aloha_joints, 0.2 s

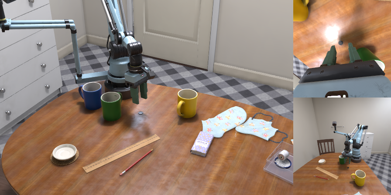R joints -6 -29 122 2 85 152, 206 29 82, 8 5 -100, 55 -84 0, 40. Camera 1400 -279 879, -81 23 -54, 28 96 -1
[-0.101, -0.506, 2.133, 0.039, 1.488, 2.661, 0.42]

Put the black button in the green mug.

[-0.134, -0.392, 2.311, 0.043, 1.495, 2.689, 0.42]
